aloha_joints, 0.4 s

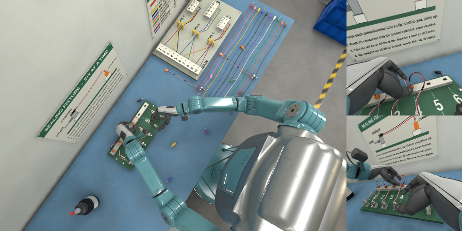R joints 22 18 -32 97 35 -38 59, 524 -14 91, 9 85 -52, 99 -13 -4, 18, tips 15 24 125, 16 70 126, 6 43 74. L joints 46 7 -35 68 24 -51 45, 641 43 70, 8 -48 -87, -99 -11 -3, 14, tips 15 -27 125, 15 -67 125, 7 -44 71. Torso joints 331. Base. Camera 369 88 1139, 10 -17 -98, -87 -49 0
[0.805, 0.127, -0.610, 1.183, 0.418, -0.896, 0.792, 0.15, 0.015, -0.027, 0.125, 0.015, -0.067, 0.125, 0.007, -0.044, 0.071, 0.388, 0.307, -0.562, 1.701, 0.617, -0.669, 1.022, 0.19, 0.015, 0.024, 0.125, 0.016, 0.070, 0.126, 0.006, 0.043, 0.074, 0.331, 0.000, 0.000, 0.000]

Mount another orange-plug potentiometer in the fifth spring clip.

[0.873, 0.228, -0.648, 1.396, 0.562, -1.084, 0.767, 0.15, 0.015, -0.026, 0.125, 0.015, -0.067, 0.125, 0.006, -0.044, 0.073, 0.372, 0.528, -0.514, 1.916, 0.625, -0.892, 1.033, 0.19, 0.015, 0.024, 0.125, 0.015, 0.070, 0.126, 0.006, 0.043, 0.074, 0.330, 0.000, 0.000, 0.000]
